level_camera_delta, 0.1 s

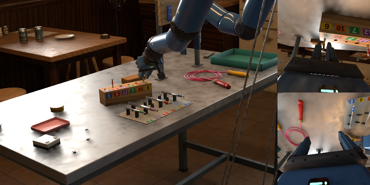R 195 443 1929, 0 100 0, -63 0 -78, 94. L -10 538 1895, -26 71 66, -93 0 -37, 19. Camera 628, -2 31 95, 100 6 0

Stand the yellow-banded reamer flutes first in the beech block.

R500500500 L501499498500500500500
